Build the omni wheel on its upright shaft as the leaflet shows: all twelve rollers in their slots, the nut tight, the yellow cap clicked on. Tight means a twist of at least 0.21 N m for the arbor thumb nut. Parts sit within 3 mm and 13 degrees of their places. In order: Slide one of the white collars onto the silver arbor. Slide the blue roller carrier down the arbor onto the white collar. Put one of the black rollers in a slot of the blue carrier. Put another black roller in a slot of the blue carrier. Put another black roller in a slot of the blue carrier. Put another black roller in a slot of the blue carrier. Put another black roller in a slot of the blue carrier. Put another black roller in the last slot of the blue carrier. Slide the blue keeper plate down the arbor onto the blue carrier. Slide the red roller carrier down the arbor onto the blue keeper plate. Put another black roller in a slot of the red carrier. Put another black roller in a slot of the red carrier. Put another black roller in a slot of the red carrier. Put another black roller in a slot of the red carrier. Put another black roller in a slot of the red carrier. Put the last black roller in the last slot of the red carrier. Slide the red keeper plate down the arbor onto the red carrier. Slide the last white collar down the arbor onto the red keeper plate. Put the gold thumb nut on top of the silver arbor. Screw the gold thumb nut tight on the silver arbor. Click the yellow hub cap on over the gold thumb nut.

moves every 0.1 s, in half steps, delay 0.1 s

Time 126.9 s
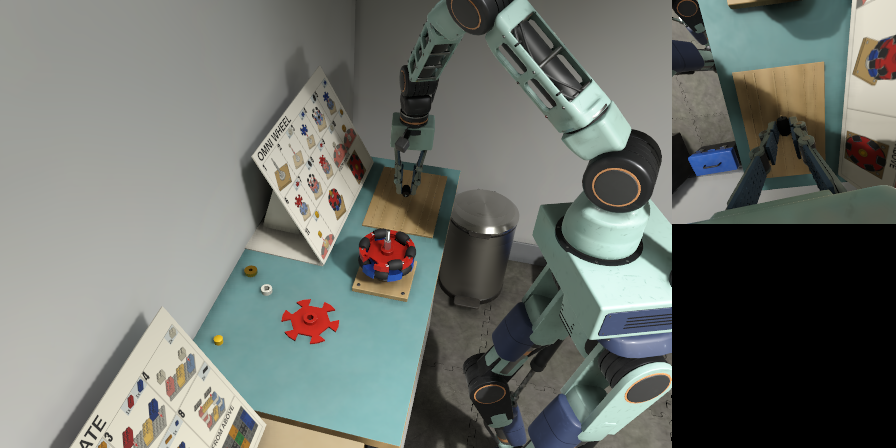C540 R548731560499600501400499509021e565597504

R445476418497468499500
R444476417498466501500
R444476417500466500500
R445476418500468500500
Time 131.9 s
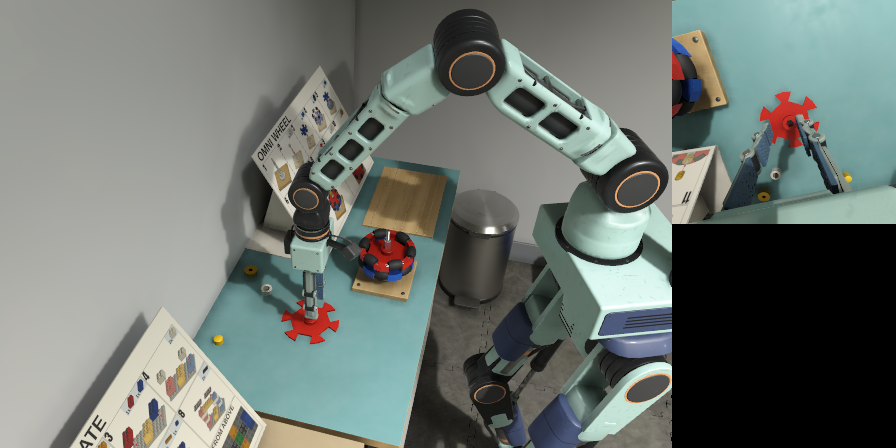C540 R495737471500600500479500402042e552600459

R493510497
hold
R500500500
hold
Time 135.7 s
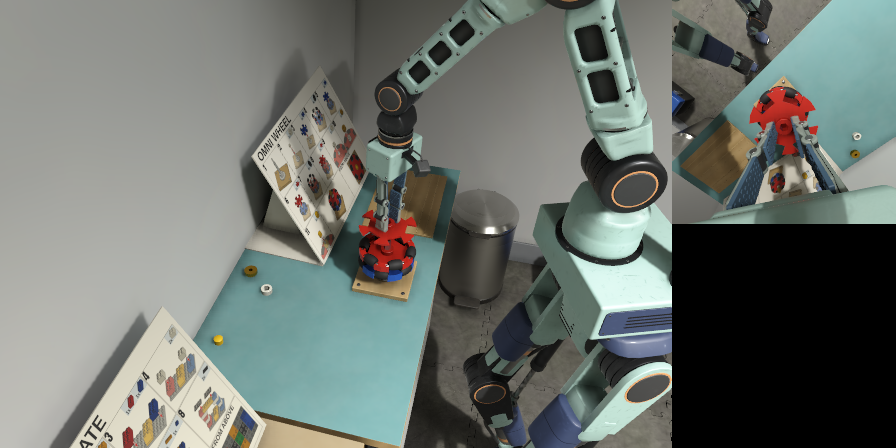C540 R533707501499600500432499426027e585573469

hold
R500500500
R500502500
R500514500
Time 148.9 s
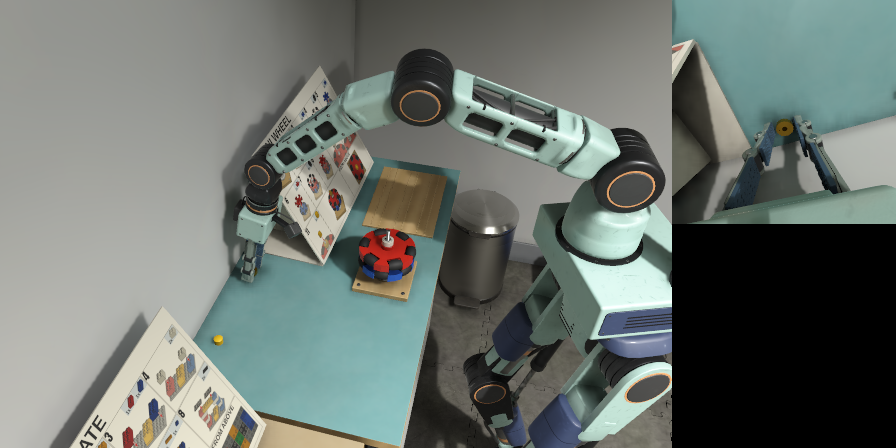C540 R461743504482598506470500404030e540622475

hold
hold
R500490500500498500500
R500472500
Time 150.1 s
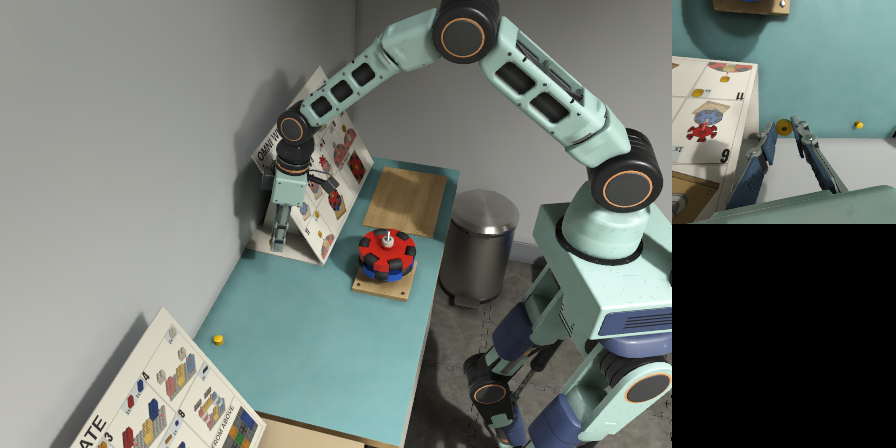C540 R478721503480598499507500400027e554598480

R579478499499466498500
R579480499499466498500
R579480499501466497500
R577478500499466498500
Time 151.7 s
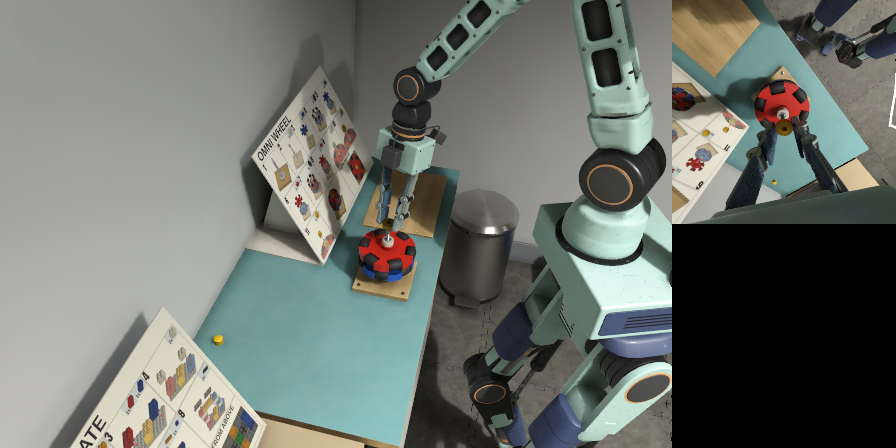C540 R534708502488598486574500433027e594572489

R500500500
R500502500500506500500
R502510499500516500500
R502514499500526500500
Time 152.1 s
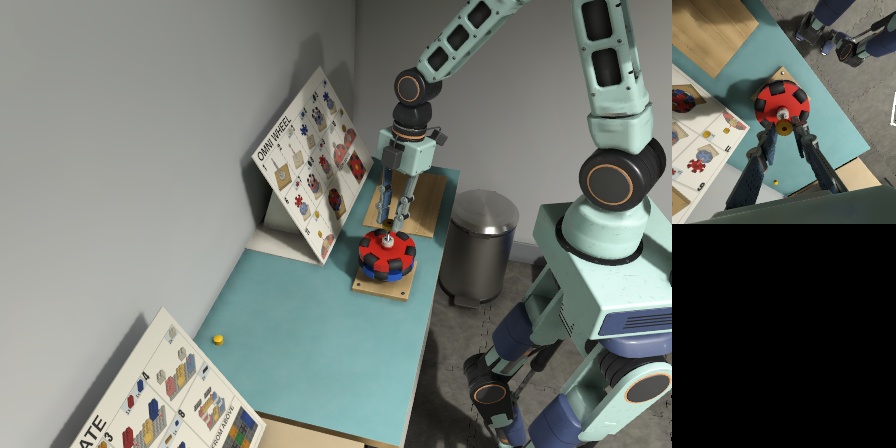C540 R534708502487598486572500430027e594572489

R502516499500530500500
R503516501500530500500
R501516502500528500500
R501514502500522500500
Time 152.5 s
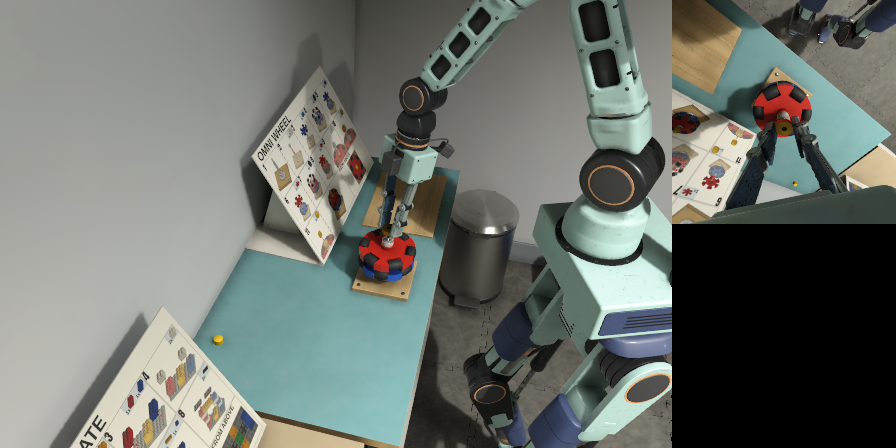C540 R535712502484598489555500416027e593572488

R500512500
R500508500
R500508500
hold
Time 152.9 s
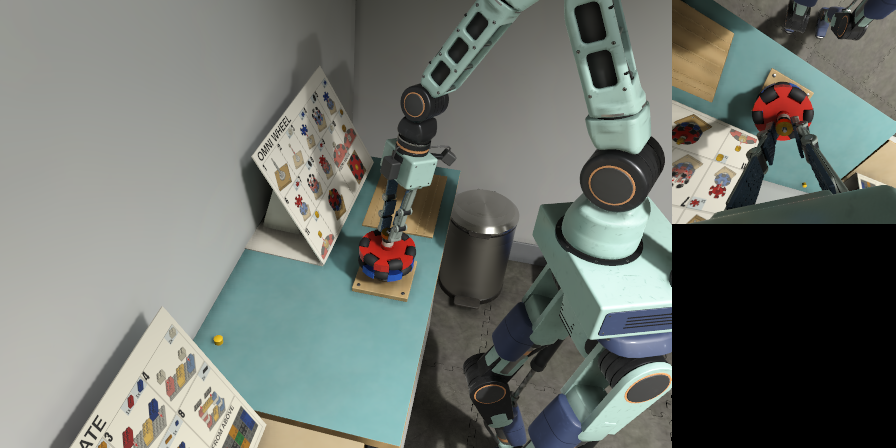C540 R535714502483598491549500413027e591573489

hold
R501504502500502500510
hold
hold
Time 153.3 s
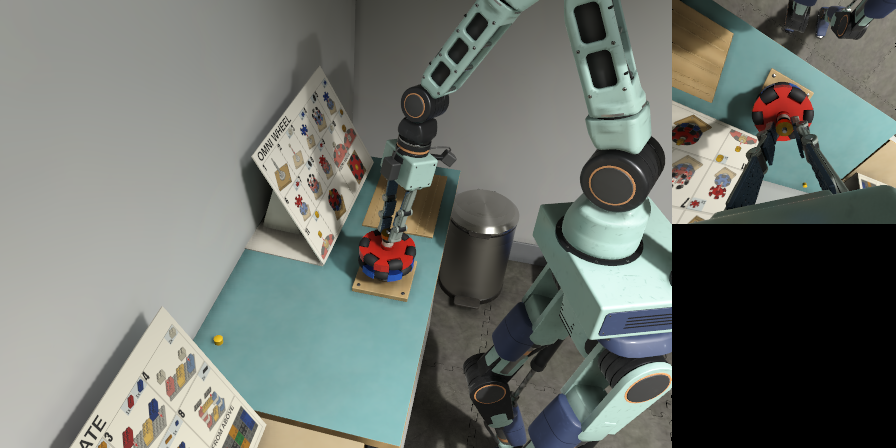C540 R535715502483598491548500412031e591573489

hold
R499498498502498499500
R498498497505498490500
R495500496510500482500
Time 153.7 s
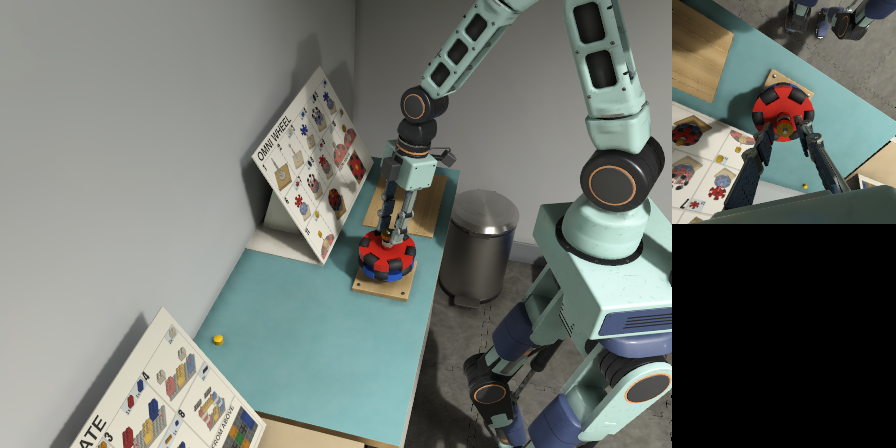C540 R535715502484598491548500413037e591573489

R493500497513500478500
R496498498511496479500
R497498499509470488500
R500500500505440497500
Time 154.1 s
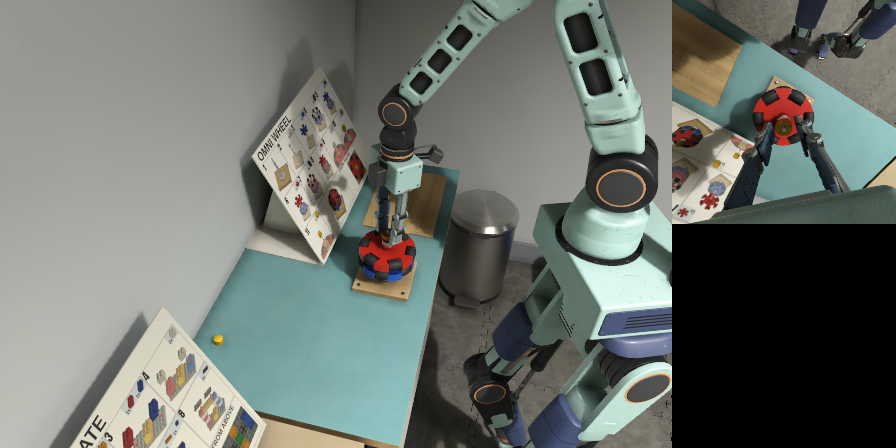C540 R534715501499600499552499415037e584575482

R500500500500420500500
R500500500498410501500
R500500500500406500500
R500500500500406500500
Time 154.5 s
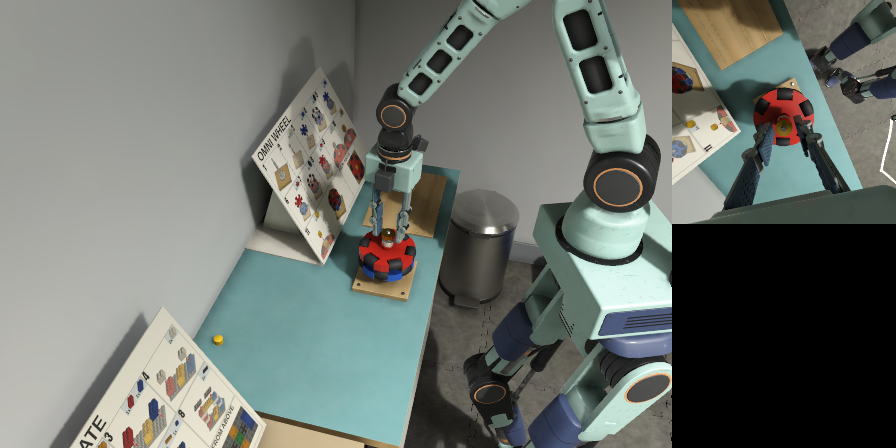C540 R534715501500600500592500461037e584575485

R500500500500406500500
R500500500498406501500
R500502500498406501500
R500502500501408502500
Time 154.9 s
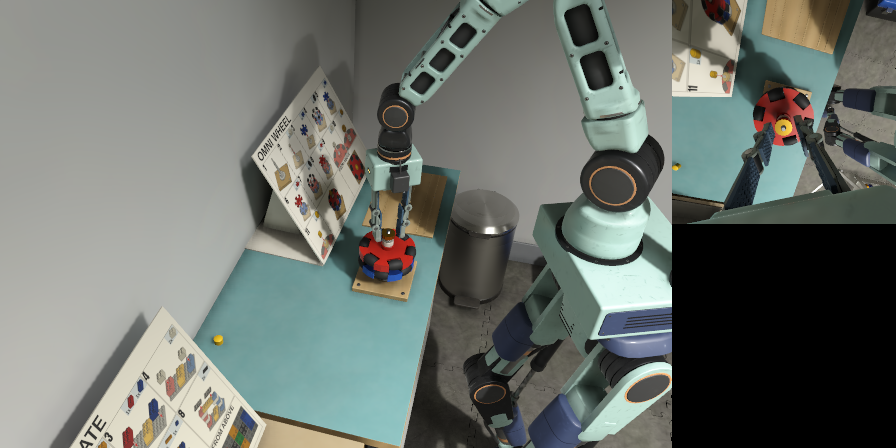C540 R534715501500600500595500532037e586576490

R500500500501406502500e508502516
R500500500500408500500
R500500500500416500500
R500500500498428501500
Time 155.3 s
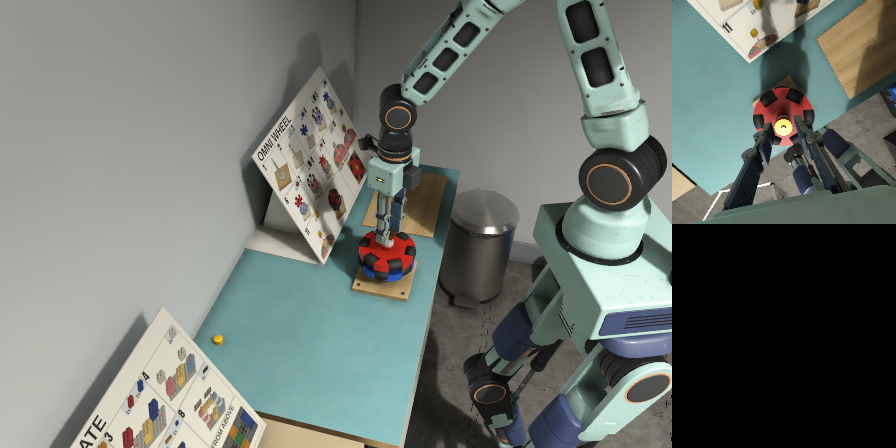C540 R534715501500600501552499586037e588576495

R500500500498458501500
R500500500500486500500
hold
hold
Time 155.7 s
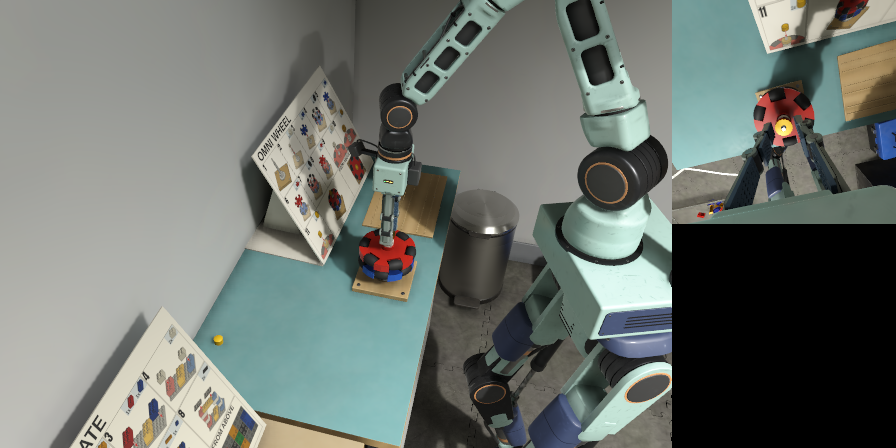C540 R534715501500600500527500596037e589577498

R500500500500502500463
hold
R500500500500500500500
hold
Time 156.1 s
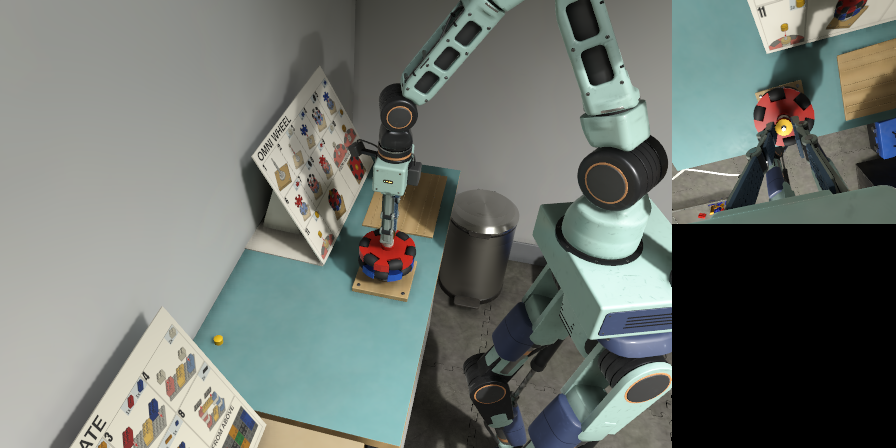C540 R534715502500600500528500596027e589577498

R500500500500504500500
R500500500500530500500
R500500500500562500500
R500500500500586500500
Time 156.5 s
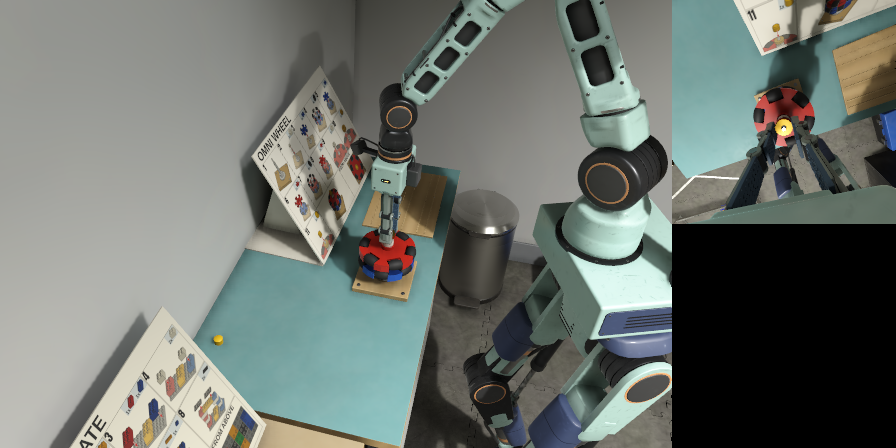C540 R534715501500600500543500590027e588577497

R500500500500598500500
R500500500500602500500
R501500502499604498500
R501500502499606498500
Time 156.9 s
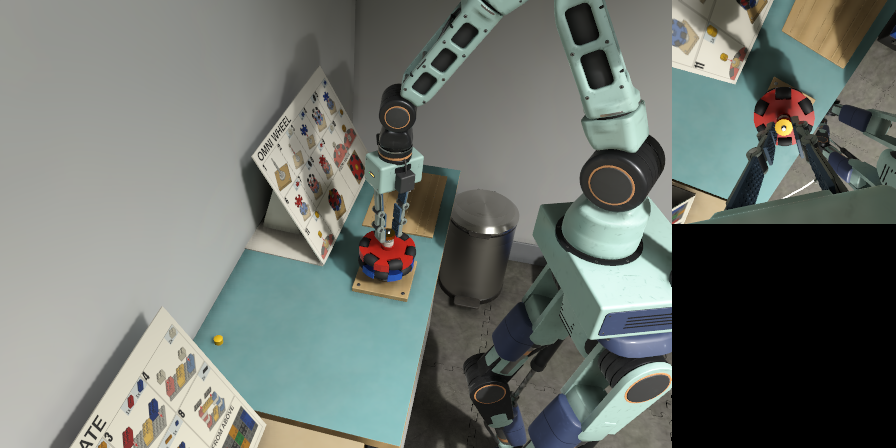C540 R534715501500600500593500537027e587576491

R501500502500604500500
R501500502502604499500
R501500502501606497500
R501500502502604499500
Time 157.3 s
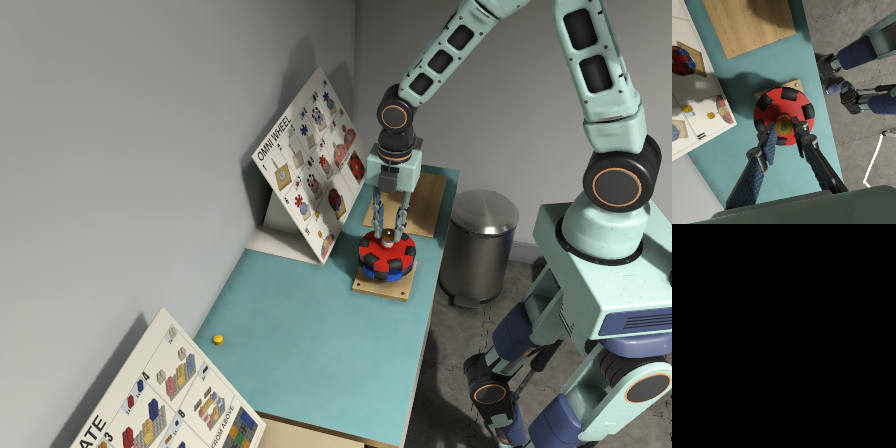C540 R533715501500600500591500458027e585575486

R501500502502604499500
R501500502499606498500
R503500501500604500500
R503500501502604499500
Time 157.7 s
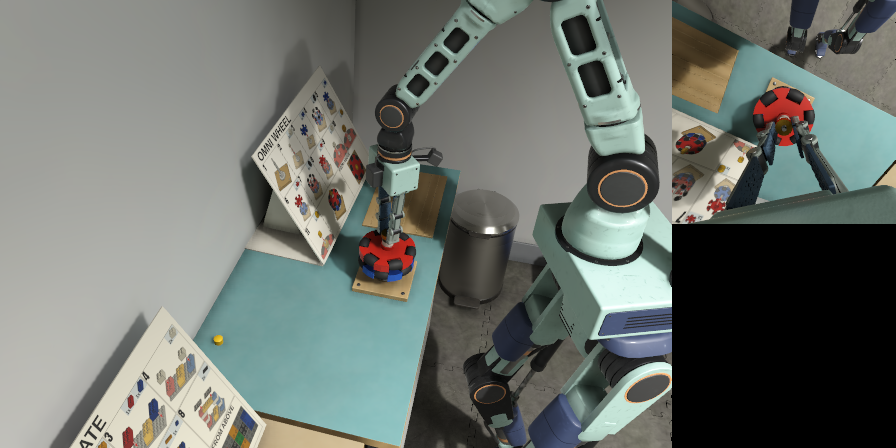C540 R533715501500600499533500406026e582575481

R501500502499604498500
R501500502499606498500
R501500502500606500500
R501500502502606499500
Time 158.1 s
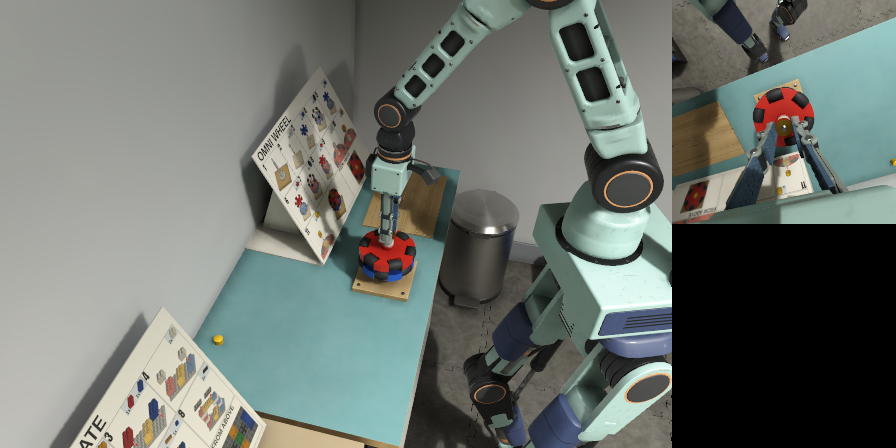C540 R533715501500600499455499411026e580576475

R501500502502604499500
R501500502500606500500
R501500502500604500500
R501500502502604499500
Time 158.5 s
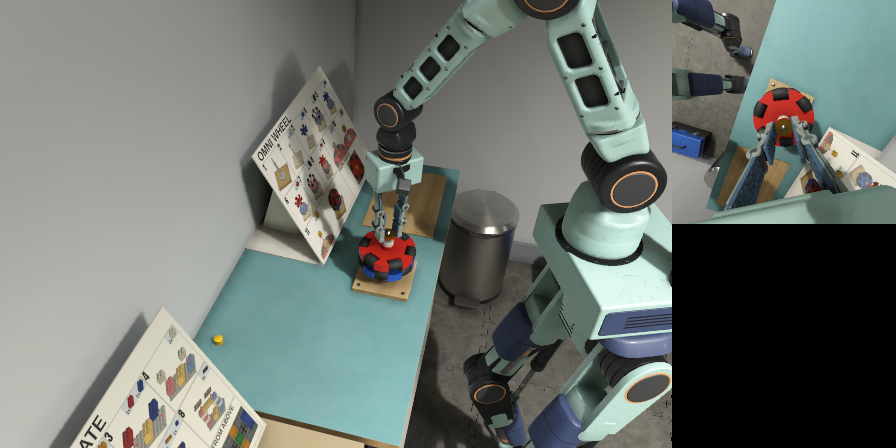C540 R533715501499600499404499471026e578576470

R501500502502604499500
R501500502502606499500
R501500502500606500500
R500500500500604500500
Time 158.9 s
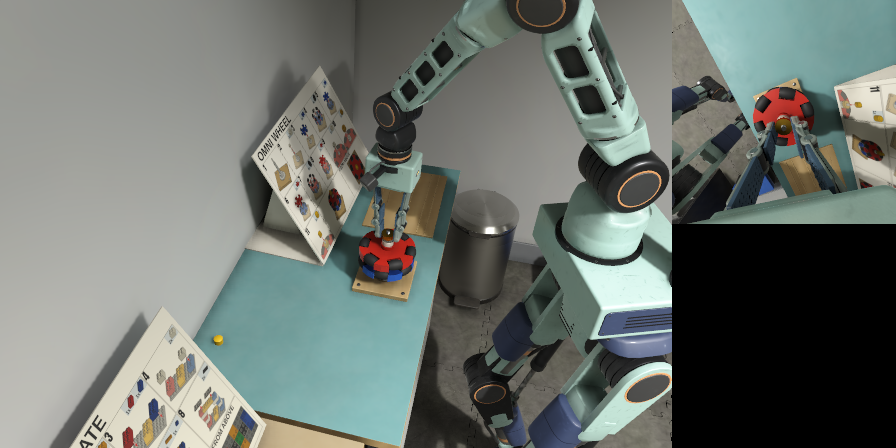C540 R534715501500600500412500548025e575578463

R500500500500604500500
R498500501503606501500
R498500501502604499500
R498500501500604500500
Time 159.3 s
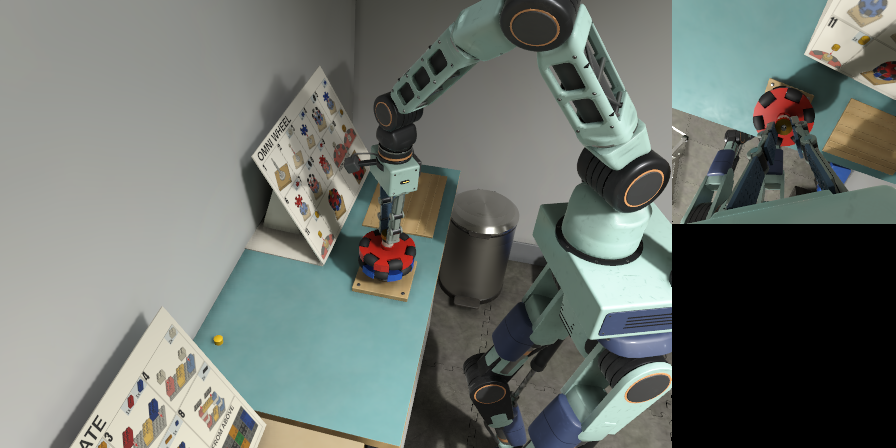C540 R534715501500600500473500596025e572581455

R497500502501606502500
R497500502503606501500
R497500502502604499500
R498500504501592502500
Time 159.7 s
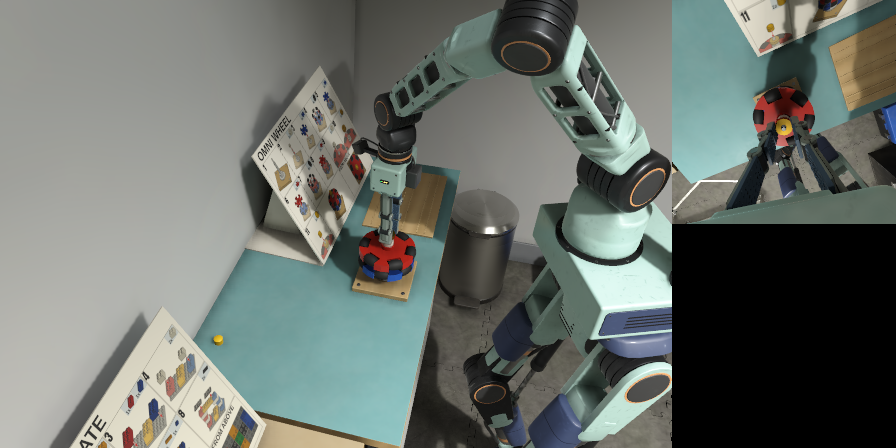C540 R534715501500600500551500586025e569586446

R498500504503574501500
R498500504502542499500e489522474
hold
R499500505503502501500
